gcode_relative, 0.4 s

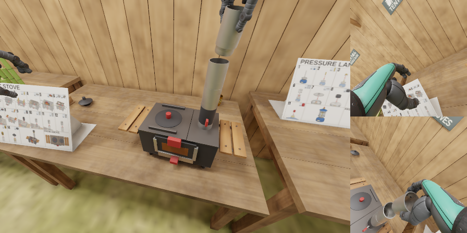R 565 -156 517, 18 3 -98, 97 18 18, 46, tips 16 15 124, 24 75 125, 6 77 125, -10 43 56, -22 42 51. L 557 419 376, 47 -1 -88, -88 0 -47, 66, tips 15 -6 124, 24 -87 125, 6 -87 125, -10 -40 66, -22 -39 60. Base. Head -3 26. Camera 203 -4 535, 76 -4 -65, -5 -100 1

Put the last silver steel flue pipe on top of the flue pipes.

T1 G91 G1 X-6.7 Y8.9 Z-6.3 A0.0 B-0.3 C1.1 S31.2
